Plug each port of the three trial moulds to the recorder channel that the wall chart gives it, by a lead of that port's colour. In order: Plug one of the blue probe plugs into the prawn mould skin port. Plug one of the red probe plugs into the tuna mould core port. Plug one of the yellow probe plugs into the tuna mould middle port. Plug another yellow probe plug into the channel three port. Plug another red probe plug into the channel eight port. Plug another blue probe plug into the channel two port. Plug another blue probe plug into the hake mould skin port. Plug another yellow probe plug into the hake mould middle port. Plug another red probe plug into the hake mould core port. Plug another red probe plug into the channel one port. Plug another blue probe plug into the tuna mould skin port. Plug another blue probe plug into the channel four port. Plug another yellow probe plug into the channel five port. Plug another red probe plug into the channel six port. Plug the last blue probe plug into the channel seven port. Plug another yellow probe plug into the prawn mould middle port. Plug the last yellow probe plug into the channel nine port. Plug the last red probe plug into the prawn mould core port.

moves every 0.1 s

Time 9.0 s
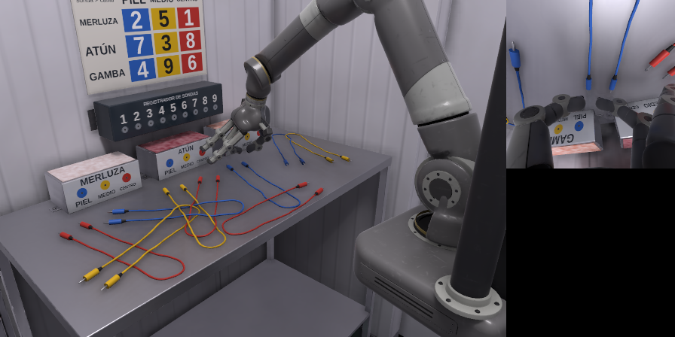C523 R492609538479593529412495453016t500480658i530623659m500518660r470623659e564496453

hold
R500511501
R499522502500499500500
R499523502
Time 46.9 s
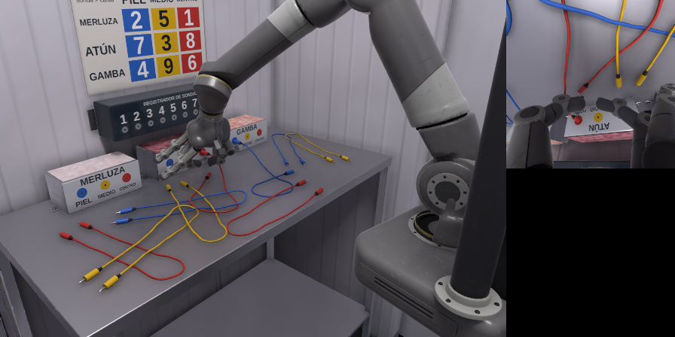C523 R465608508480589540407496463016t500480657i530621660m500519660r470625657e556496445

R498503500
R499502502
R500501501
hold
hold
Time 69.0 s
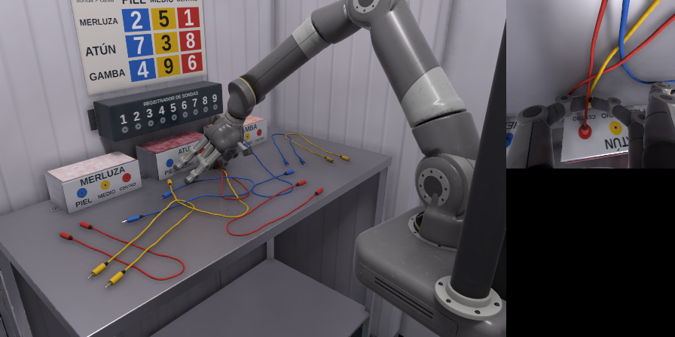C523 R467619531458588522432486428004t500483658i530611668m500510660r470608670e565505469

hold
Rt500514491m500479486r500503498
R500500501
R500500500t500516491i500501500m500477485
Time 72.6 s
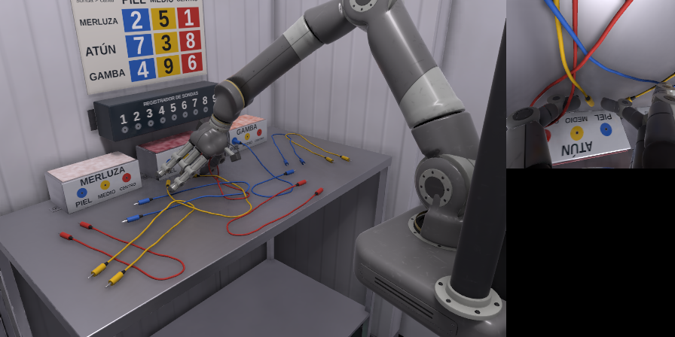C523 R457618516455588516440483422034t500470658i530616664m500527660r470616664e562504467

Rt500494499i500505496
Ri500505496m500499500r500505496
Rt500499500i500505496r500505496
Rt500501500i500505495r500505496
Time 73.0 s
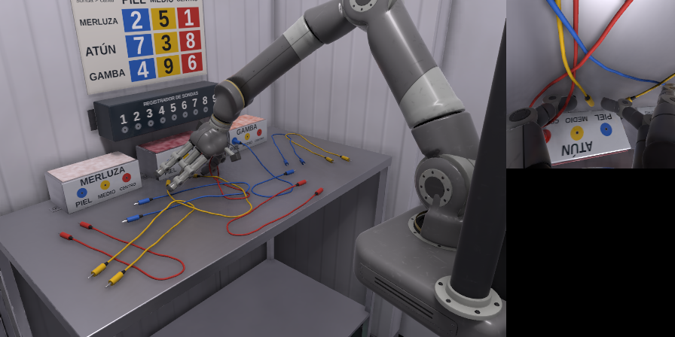C523 R457618516455588516440483422038t500466657i530621660m500527660r470621661e562504467

Rt500502500i500504496r500505495
Rt500503500i500504496
Rt500504500i500503497
hold
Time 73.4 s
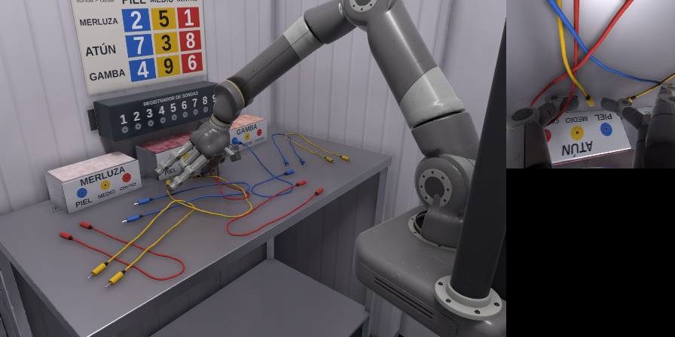C523 R457618516455588516440483422034t500469657i530620661m500527660r470624657e562504467

Ri500503497
R500499500t500502501i500503497
R500496500502500499500i500503497
R501493501503500499500
R503490502t500501500i500506494
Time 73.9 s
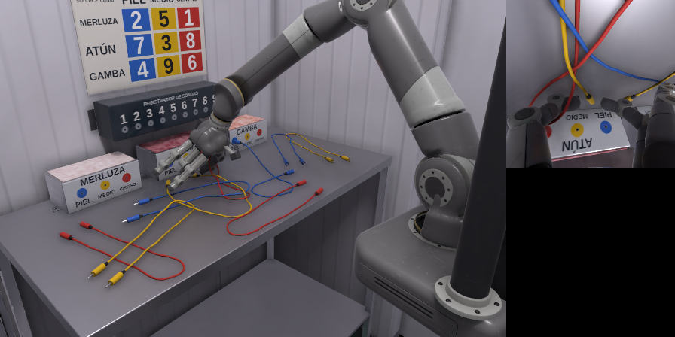C523 R457617516456588517440485422032t500471658i530618663m500527660r470625657e562503465

R507491507500501499500t500501500
R512494513500503499500
R515497517500504500500
R517498519500505500500i500506495
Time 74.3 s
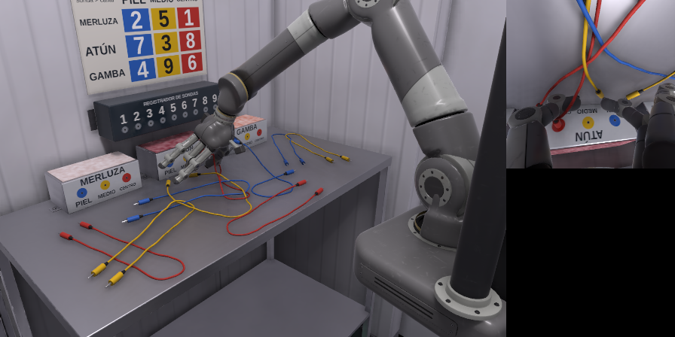C523 R462614521457588520437486424032t500472658i530619662m500527660r470625656e565502465

R518498520500505500500t500500499i500503497
R517495519500504500500i500504497
R514489515500503500500i500503497
R508481508t500499500
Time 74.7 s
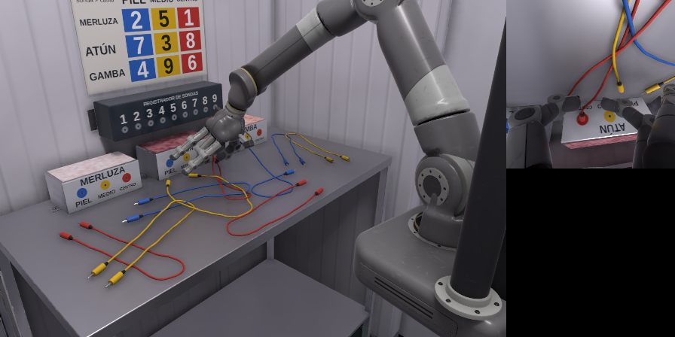C523 R469611530458588522432486428031t500472658i530623658m500527660r470625656e569501466

R503477503
R501479501
R500486501
R500494500
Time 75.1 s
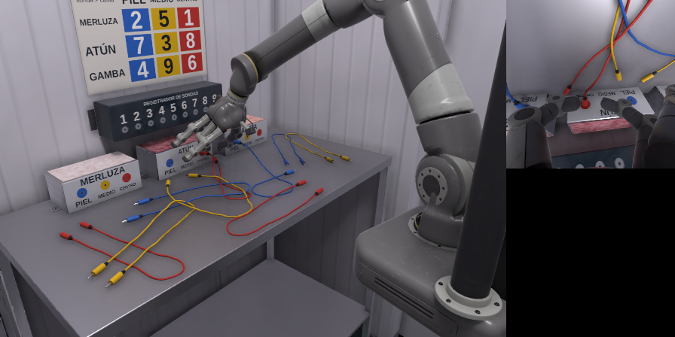C523 R470603530458588522432486428032t500472658i530625657m500527660r470625656e571499463

hold
R500500500
hold
R495500496501497499500t500505500m500495500
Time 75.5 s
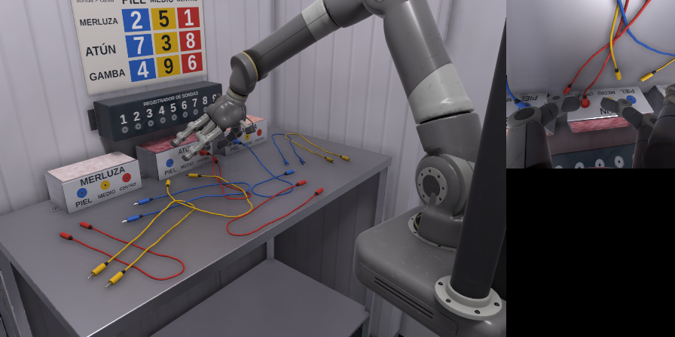C523 R469603530459588522432486428032t500472658i530625657m500527660r470625656e571499463

R486500487502491498500
R477501478503486498500m500495500
R470502473504482497500t500503500m500495500
R473506475504483497500t500502500
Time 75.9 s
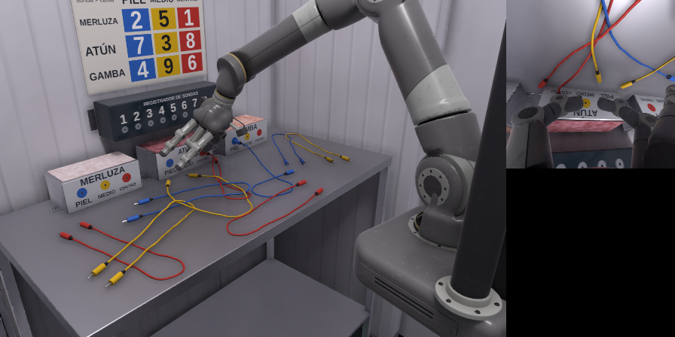C523 R461603522457589518447492416022t500476658i530625657m500521660r470625656e568501464

R485513483503489498500t500503500
R495514492501495500500t500500499i500499501m500498499r500499501
R498510498500498500500t500503498i500495504m500494497r500496504
R498504501t500499500i500500501m500499500r500500501
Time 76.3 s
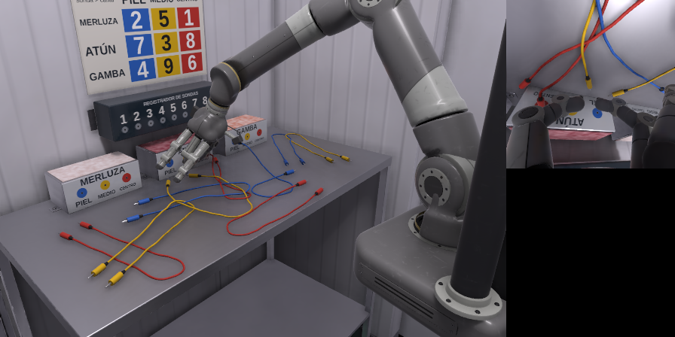C523 R456608517457589516456495410015t500478657i530622659m500516658r470623658e565503466

R498501501t500502499i500498502m500497499r500498502
Rt500501501i500503498m500503502r500501499
Rr500502498
hold
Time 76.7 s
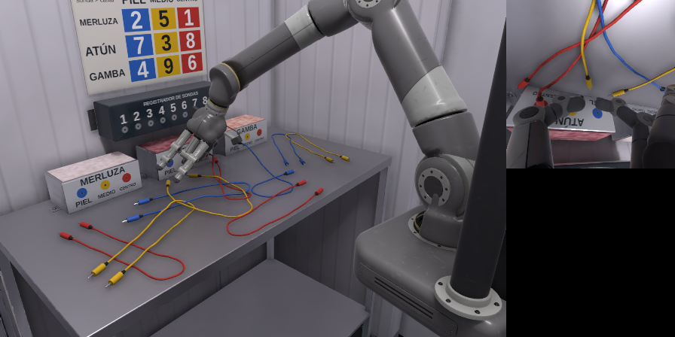C523 R456608517457589516456495410015t500479658i530625657m500518660r470622660e565503466

R501505500
R502515500
R502522500
R501522500
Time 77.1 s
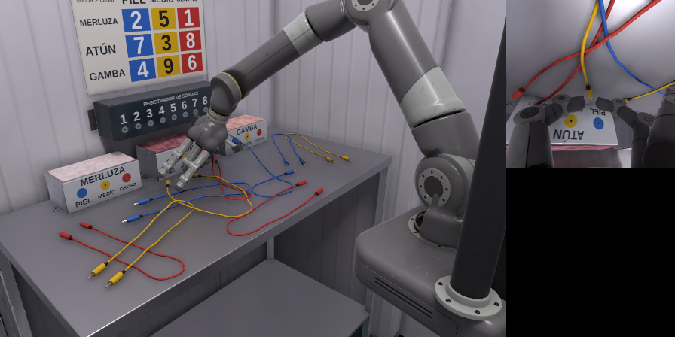C523 R457615517458589516456495410016t500479658i530625657m500518660r470623659e563505468

R500516500
R500511500
R501506500
hold
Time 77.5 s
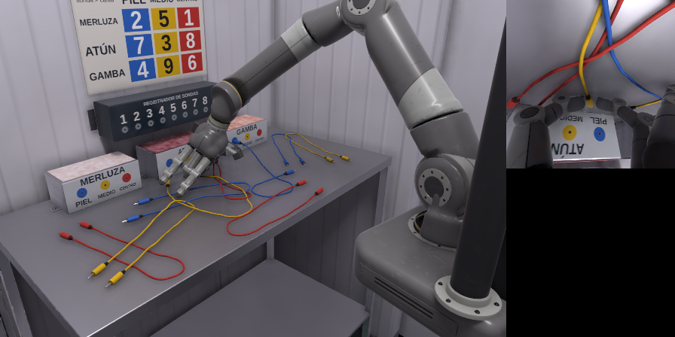C523 R457619517457589516456495410016t500479658i530625657m500518660r470623659e562506469

R500501500
R500501500
Ri500501499
Ri500502498
Rt500503500i500499500m500497500r500502498
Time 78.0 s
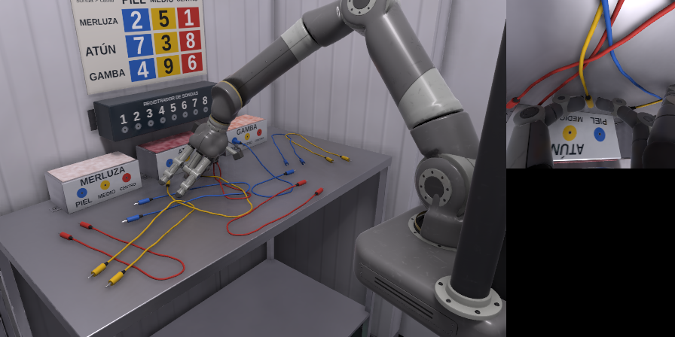C523 R457620517457589516456495410016t500479658i530625657m500518660r470623659e562506469

Rt500505500i500499501m500495500
Rm500495500
Rt500504500m500495500
Rt500504500m500495500
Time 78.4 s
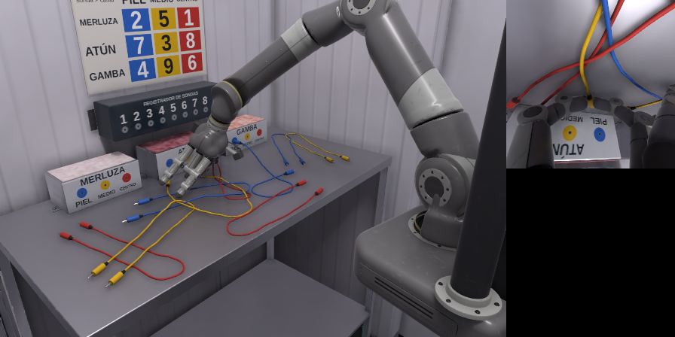C523 R457620517457589516456495410007t500483658i530625657m500513660r470622659e562506469

Rt500501500m500499500
Rt500503498i500498501m500494496r500501499
Rt500504498i500496503m500492496r500499500
Rt500504498i500495504m500492496r500498501
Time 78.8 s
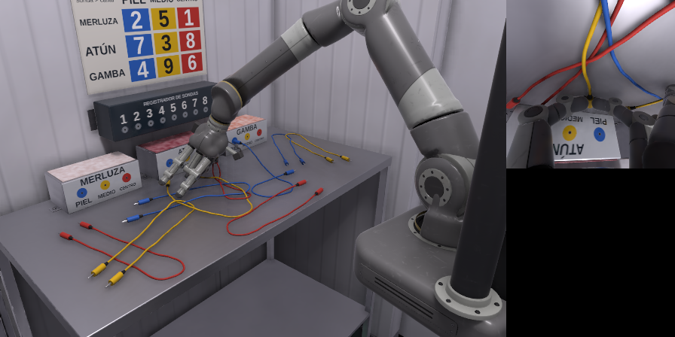C523 R457620517457589516456495410005t500484658i530624658m500512660r470620661e562506469

R500500500t500505497i500493506m500491495r500499501
R500499500m500490495r500501499
Rt500506496i500492506r500502499
R500499501i500492506m500489494
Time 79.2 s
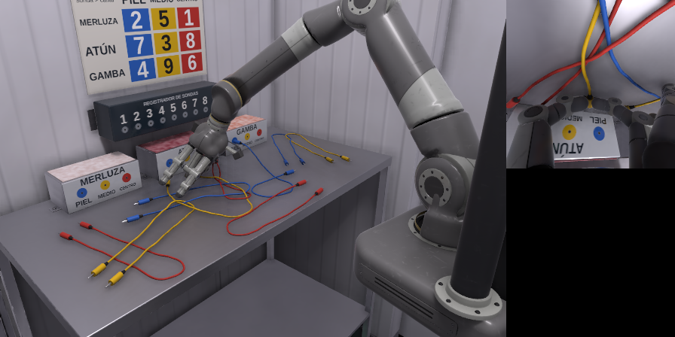C523 R457619517457589515456494410004t500484658i530621660m500512660r470618663e562506469

R502495499t500507496i500492506m500488493r500498501
R504490497
R507483495t500508495i500493505m500486492
R509478493500500501500t500509495i500494504r500502498
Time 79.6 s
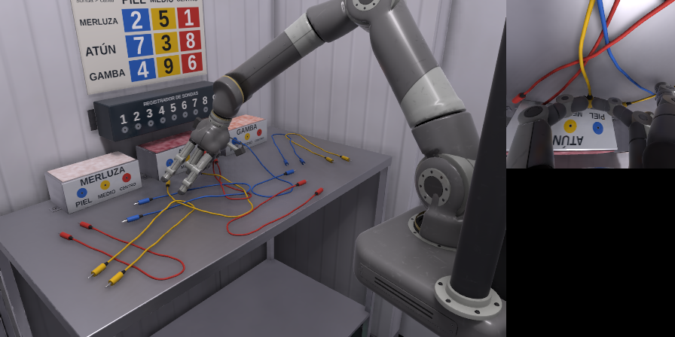C523 R458615516457589516456495410004t500484658i530612666m500512661r470611668e565504467

R512474492495502503500i500492505r500501499
R516473491488505505500t500508496i500492505m500487493r500501500
R515481495481506509500t500509494i500492505m500485491r500501500
R512491497477507512500t500510494i500492504m500483490r500500499
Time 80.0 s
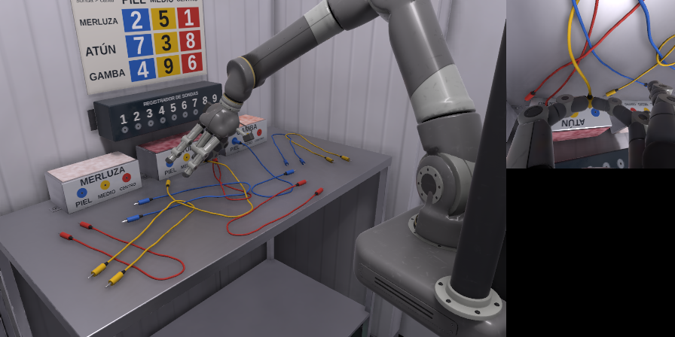C523 R464604512451587505452477415004t500484659i530604672m500512661r470610669e576500468

R510499501476508514500t500511493m500482489
R508502501477508515500t500512493m500481489
R507504502478508516500m500481488r500504497
R505506504478508517500t500513492i500502499m500480487r500507495
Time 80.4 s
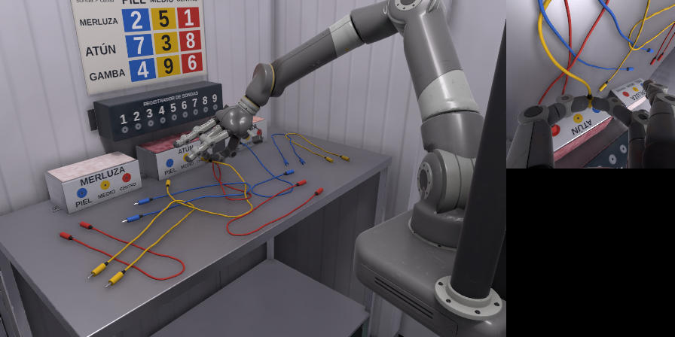C523 R468605512434574484450442436004t500484659i530598675m500511661r470603673e592510482

R499507510481508516500m500479486
R492510515485507514500
R488510516491504509500t500514491m500478485
R488508515
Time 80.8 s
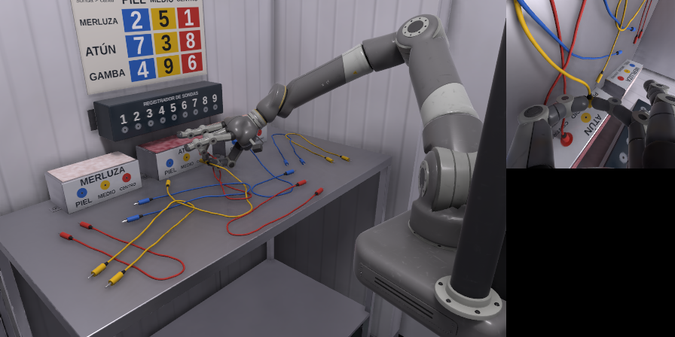C523 R465608517421556476458421456004t500484659i530599674m500511661r470605672e601528496

R491505510i500498501m500478486r500505497
R494503505500500501500t500511494i500494503m500483490r500503498
R497501503t500509495m500486492
hold
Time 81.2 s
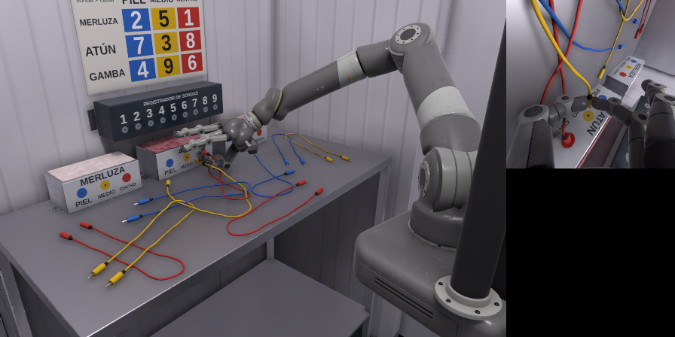C523 R462609520420555476459420457004t500484659i530595676m500511661r470607671e599531498

R499500500r500499501
hold
hold
Rr500501500
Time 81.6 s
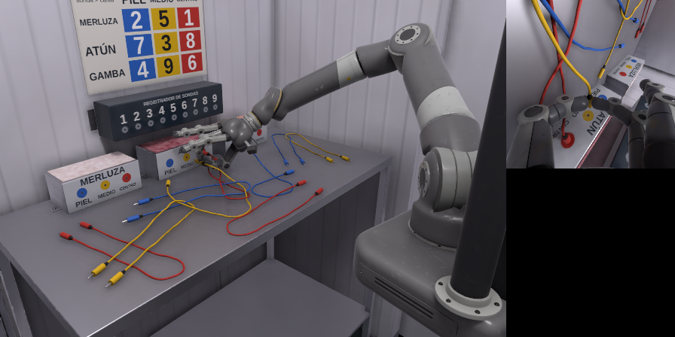C523 R461609520420555476459420457004t500484659i530594677m500511661r470606671e598531498

hold
R498500502
R494500506500502500500
R491501509500503500500
R489501510500503500500t500510494i500501499m500484490
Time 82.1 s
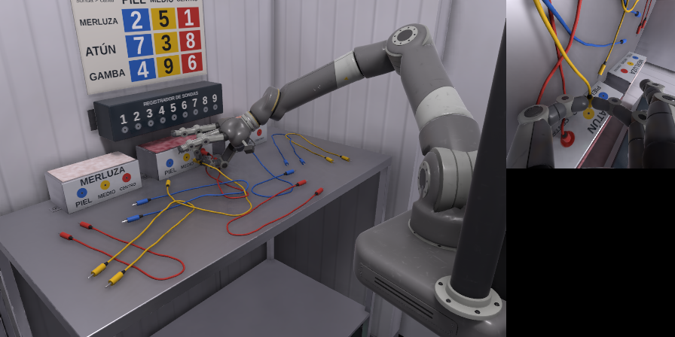C523 R460609522419554477458420457004t500484659i530594677m500511661r470606671e596532499

R490500510500503500500t500512493m500481489
R493500507501502500500t500513492m500479487
R495499505t500515491m500477485
R497499505t500517489m500475482e493498499
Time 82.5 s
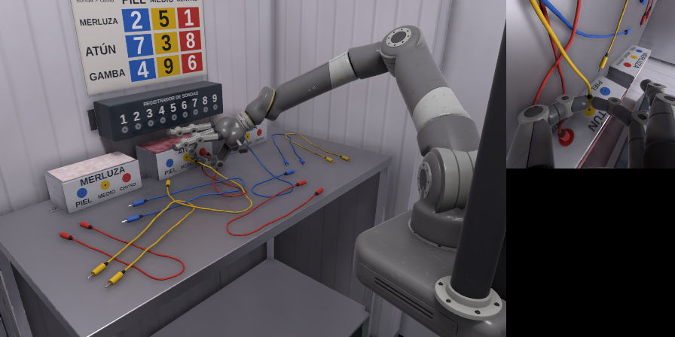C523 R455610525419555480456420459004t500484659i530595676m500511661r470606671e593532499

R497500505m500473481e493498499
R496500504e495501501
R497500504e497502501
Re498502501
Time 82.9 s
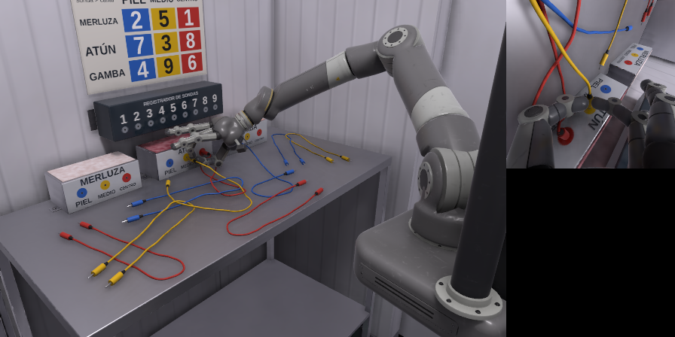C523 R455610526419555480456420459004t500485659i530595676m500511661r470606671e591532499

hold
hold
R497500504
R495499506
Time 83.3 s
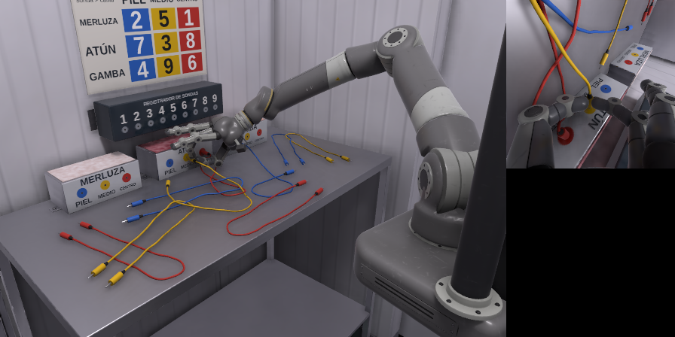C523 R454610526419555481456420459004t500485659i530595676m500511661r470606671e591532499

R494499508
R494500507
R493500508
R493500509
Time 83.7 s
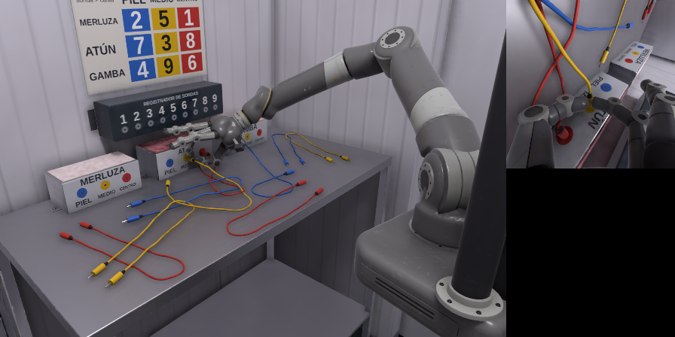C523 R453610528419555480456420459004t500484659i530595676m500511661r470606671e590533500

R493500509
R493500508
R494500507
hold
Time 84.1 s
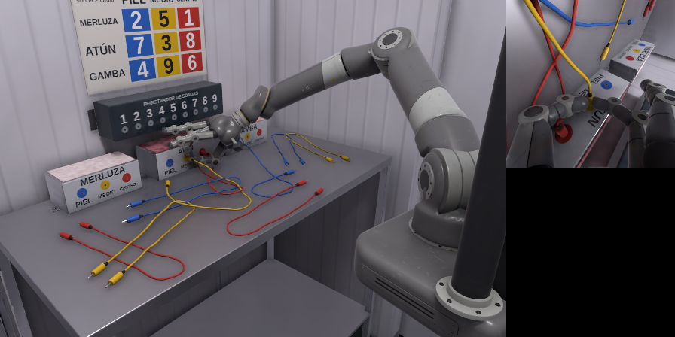C523 R452609529419555481456420459004t500484659i530595676m500511661r470606671e588533500

hold
R498500503t500516489i500503499m500476483r500503498
R500500500t500507494i500513494m500488491r500505496
R500500500500499500500t500497497i500522488m500503497r500513490
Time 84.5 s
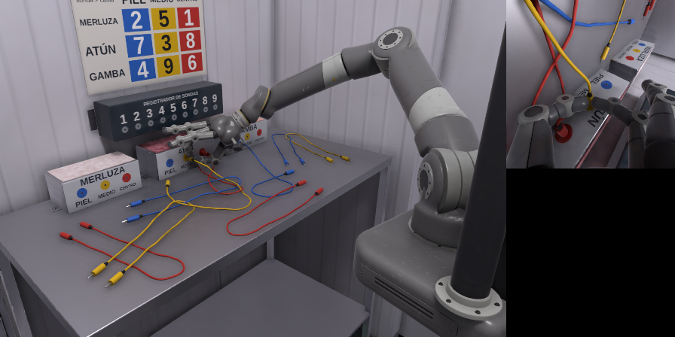C523 R452609529418555481456420459004t500484659i530599674m500511661r470608671e589533500

Rt500493499i500521486m500509499
Rt500493500i500518486m500510500r500512491
R502499500t500493501i500509492
R512498493t500495500i500509492m500503500r500506495
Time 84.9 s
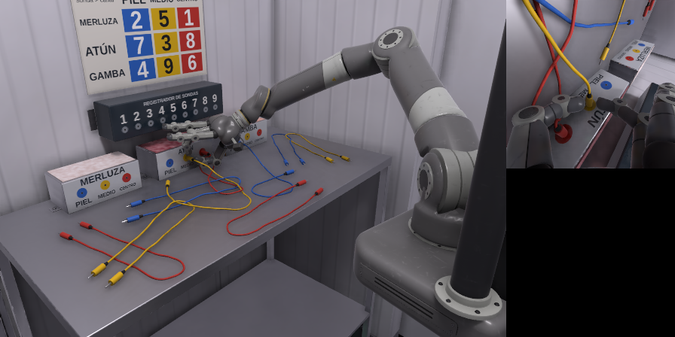C523 R452609528419555481456420459019t500478658i530619662m500520660r470618663e589533499

R524495484t500496500i500505496r500505496
R535492471i500505496r500505496
R537490462501499499500t500501500
R522481463505499494500t500502500i500501499r500503497e517463471
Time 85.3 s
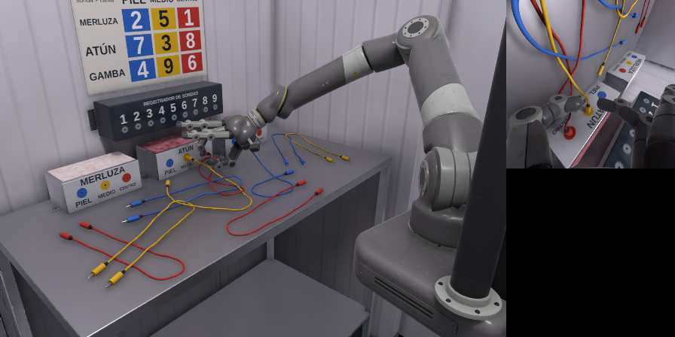C523 R464607520419555481456420459023t500475658i530624658m500520660r470622659e604525494

R502475469509499489500t500503500i500501499r500503497e490453463
R483482479511499486500e466456465
R473491489512500486500i500502498r500504496e452466469
R470496495513500486500e448474470
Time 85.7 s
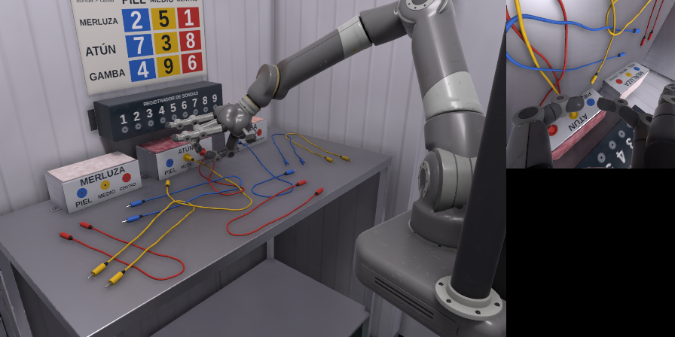C523 R462599509430571492443437446020t500478657i530623659m500521660r470622660e593508480

R472496494513500487500e450480471
R473496494513500487500e453485473
R473498495513501487500e455490475
R473499495513501488500i500503497e457495478
